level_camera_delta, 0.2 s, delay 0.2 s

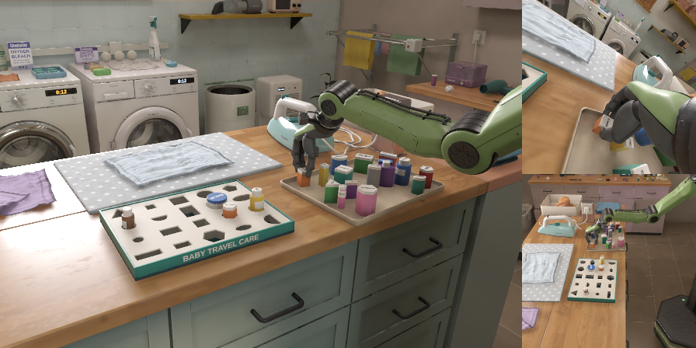R 115 420 1032, -2 100 -1, -36 1 93, 23, tips 15 26 125, 24 64 126, 6 64 126, -10 40 66. Base. Camera 467, 1 39 92, 100 -2 0

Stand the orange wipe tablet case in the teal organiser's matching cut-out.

R501495499500500500483t501514496i499495498m500495497r500500495 B500500500
